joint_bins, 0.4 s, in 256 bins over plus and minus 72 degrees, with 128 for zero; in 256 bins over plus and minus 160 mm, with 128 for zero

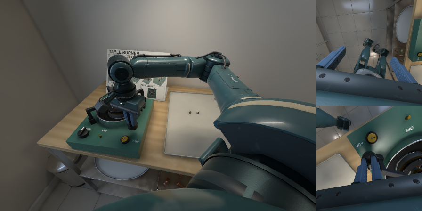R joints 89 49 -82 118 93 -97 -46, 393 -180 996, 0 0 -100, 90 43 0, 11. L joints 156 57 -116 116 -47 104 -105, 309 251 1210, 0 0 -100, 34 -94 0, 110. Torso joints 395. Base. Head -41 40. Camera 94 -56 1333, 58 -50 -64, -65 -76 0

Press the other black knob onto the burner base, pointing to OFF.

129 96 126 96 124 129 108 0 128 128 128 128 128 128 128 255 128 128 128 128 128 128
